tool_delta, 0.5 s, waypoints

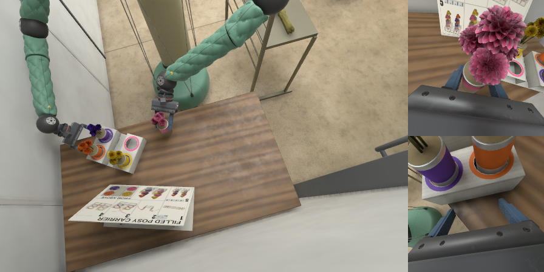R -662 1038 325, 60 77 -19, -30 0 -95, 100. L -257 925 357, -17 59 -79, -98 0 21, 53. Base. Camera 1059, -7 95 31, 100 7 0

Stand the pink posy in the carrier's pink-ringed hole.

R500500500 L511503494500500500491 B500500500
